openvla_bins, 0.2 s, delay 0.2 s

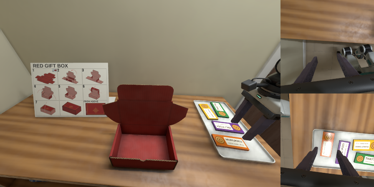R 397 136 409, 0 82 57, 17 -56 81, 67. L -407 181 230, 0 82 57, 99 -8 11, 70. Base. Camera 451, 0 -82 -57

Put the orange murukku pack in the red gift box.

128 144 139 128 128 129 134 128 128 128 128 128 128 139 128 128 128
